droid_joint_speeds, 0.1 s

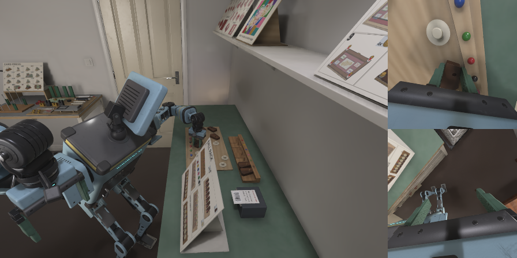R joints 33 135 31 91 139 -109 23, 375 -381 385, 0 0 -100, 0 -100 0, 110. L joints 139 108 -100 131 -90 98 -65, 297 484 26, -2 1 -100, -100 -1 2, 37. Torso joints 309. Base. Camera 794 -489 793, -41 76 -51, 88 47 0

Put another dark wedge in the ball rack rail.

[0.00, 0.00, 0.00, 0.00, 0.00, 0.00, 0.00, 0.00, 0.00, 0.01, 0.00, -0.04, 0.02, -0.01, -0.06, 0.75, 0.000, 0.000, 0.000, 0.00]
